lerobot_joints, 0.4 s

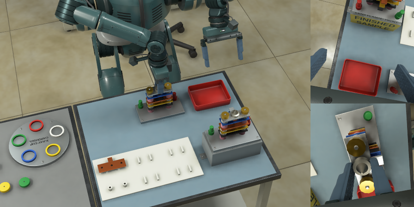R joints 128 10 -121 93 -51 70 -25, 436 -16 127, 1 0 -100, -100 0 -1, 27. L joints 127 50 -101 112 93 -84 61, 480 206 236, 48 0 -88, 0 -100 -1, 110. Torso joints 269. Base. Camera 1688 -330 1454, -66 16 -74, 27 96 -3
{"right_j1.pos": 128.2, "right_j2.pos": 10.3, "right_j3.pos": -121.4, "right_j4.pos": 93.0, "right_j5.pos": -51.3, "right_j6.pos": 69.6, "right_j7.pos": -25.1, "right_grip.pos": 24, "left_j1.pos": 127.0, "left_j2.pos": 50.4, "left_j3.pos": -101.2, "left_j4.pos": 111.9, "left_j5.pos": 93.2, "left_j6.pos": -83.9, "left_j7.pos": 60.5, "left_grip.pos": 100, "t1.pos": 269.2, "forward.pos": 0.0, "left.pos": 0.0, "turn_left.pos": 0.0}

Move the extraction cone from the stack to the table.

{"right_j1.pos": 132.1, "right_j2.pos": 14.3, "right_j3.pos": -118.0, "right_j4.pos": 91.3, "right_j5.pos": -49.1, "right_j6.pos": 77.1, "right_j7.pos": -36.7, "right_grip.pos": 20, "left_j1.pos": 124.0, "left_j2.pos": 48.7, "left_j3.pos": -99.2, "left_j4.pos": 110.3, "left_j5.pos": 98.0, "left_j6.pos": -81.9, "left_j7.pos": 48.3, "left_grip.pos": 59, "t1.pos": 269.0, "forward.pos": 0.0, "left.pos": 0.0, "turn_left.pos": 0.0}
